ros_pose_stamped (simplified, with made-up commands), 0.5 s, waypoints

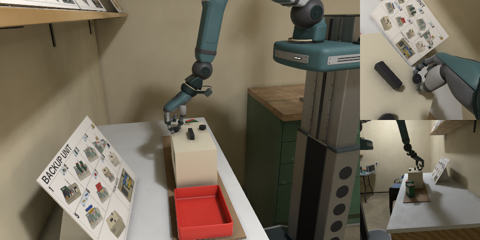R 585 18 184, 0 -2 -100, 100 4 0, 8, tips 0 31 124, 29 63 126, 7 44 72. Camera 785 1007 587, -20 -92 -35, -97 23 -5
pose: {position: {x: 0.5846, y: 0.0181, z: 0.1835}, orientation: {x: 0.694, y: 0.720, z: -0.007, w: 0.008}}
gripper: {position: 0.0076}
thumb: {thumb_x: 0.0003, thumb_y: 0.0306, thumb_z: 0.1239}
index: {index_x: 0.0290, index_y: 0.0628, index_z: 0.1257}
middle: {middle_x: 0.0067, middle_y: 0.0435, middle_z: 0.0722}

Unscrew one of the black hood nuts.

pose: {position: {x: 0.5848, y: 0.0182, z: 0.1836}, orientation: {x: 0.694, y: 0.720, z: -0.007, w: 0.008}}
gripper: {position: 0.0000}
thumb: {thumb_x: 0.0161, thumb_y: 0.0385, thumb_z: 0.1214}
index: {index_x: 0.0168, index_y: 0.0544, index_z: 0.1232}
middle: {middle_x: 0.0067, middle_y: 0.0435, middle_z: 0.0723}
